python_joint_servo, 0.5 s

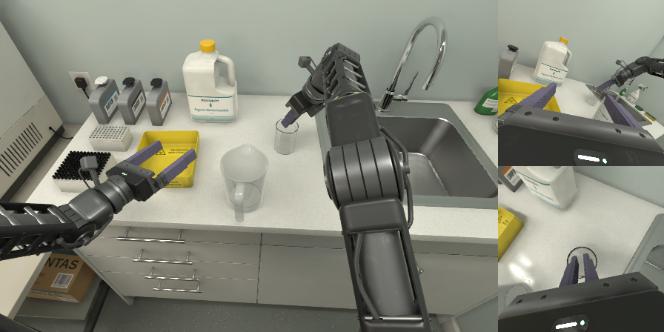R joints -31 58 -55 52 48 67 122, 733 -78 113, 33 33 -88, 71 -70 0, 14. L joints 8 -1 -21 142 109 58 34, 522 214 173, 86 -50 -7, -47 -85 24, 110. Torso joints 535. Camera 53 5 634, 68 4 -73, 5 -100 0
right.servo_j([-0.547, 1.014, -0.956, 0.906, 0.832, 1.178, 2.124])
right.gripper.move(0.014)
left.servo_j([0.133, -0.016, -0.370, 2.484, 1.898, 1.016, 0.586])
left.gripper.move(0.110)
torso.move(0.535)

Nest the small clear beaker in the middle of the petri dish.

right.servo_j([-0.558, 1.039, -0.976, 0.948, 0.875, 1.144, 2.088])
right.gripper.move(0.039)
